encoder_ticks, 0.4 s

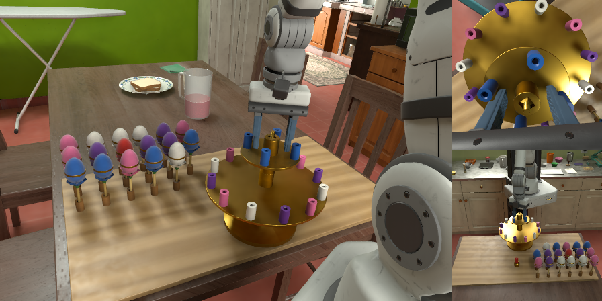R joints 35 19 128 0 34 -162, 386 -229 219, 0 0 -100, 80 60 0, 52. Torso joints 542. Base. Camera 77 297 535, 55 -68 -49, -75 -66 7
2447,2260,3503,2046,2432,205,52,542,0,0,2048

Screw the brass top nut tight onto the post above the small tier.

2449,2226,3459,2046,2511,203,52,542,0,0,2048
